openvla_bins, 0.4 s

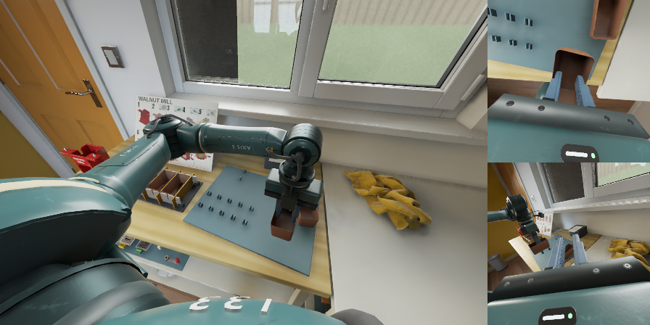R 410 121 269, -49 -55 67, 87 -31 39, 16. L 107 130 445, 1 77 63, 92 25 -32, 27. Base. Head 31 39. Camera 1325, 0 -78 -63

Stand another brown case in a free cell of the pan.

128 128 128 128 128 128 38 59 107 154 128 124 128 65 128 128 128 128 128
